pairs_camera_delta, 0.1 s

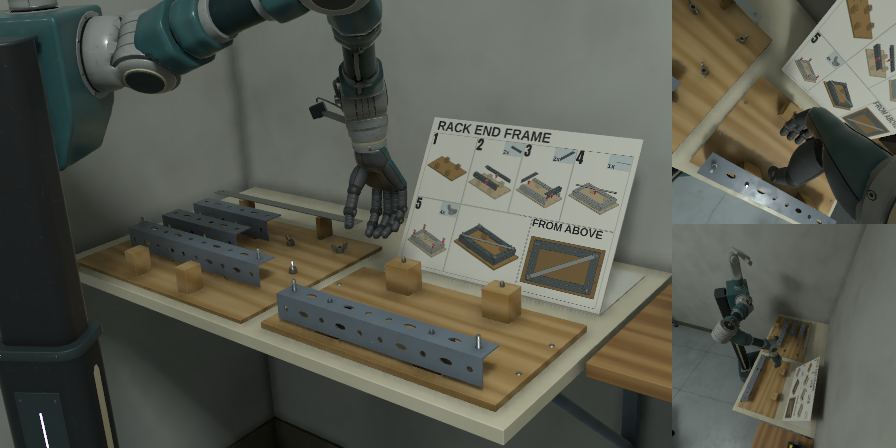R 43 3 1408, -25 96 -7, 58 21 79, 53, tips 15 13 125, 21 80 126, 5 81 125, -12 81 122, -27 83 109. Base. Camera 633, -7 -94 -34

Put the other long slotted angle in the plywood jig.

position x=-18 y=-18 z=+60 rotation rx=+1.9 ry=+0.4 rz=-1.5 grip=+1 thumb thumb_x=+0 thumb_y=-1 thumb_z=+0 middle middle_x=+0 middle_y=+0 middle_z=+0 ring ring_x=+0 ring_y=-1 ring_z=+0 little little_x=+0 little_y=-1 little_z=+0 | base forward=+0 left=+0 turn_left=+0.0
